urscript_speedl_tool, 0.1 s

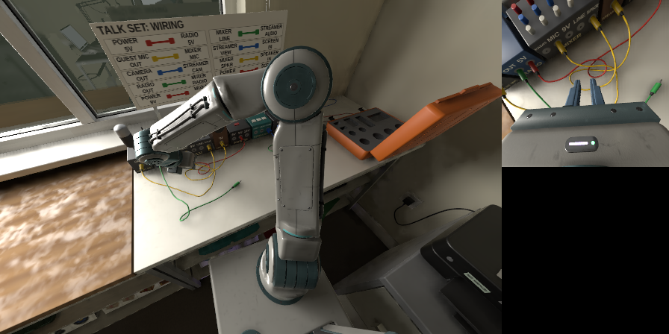R -232 469 415, 4 87 50, 100 1 -9, 17. Base. Camera 548, 0 75 66, 100 0 0

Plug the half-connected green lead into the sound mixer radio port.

speedl(in_tool([-0.003, 0.187, 0.003, -0.32, 0.03, 0.68]), a=5)
rq_move(215)
set_base([0.000, 0.000, 0.00])
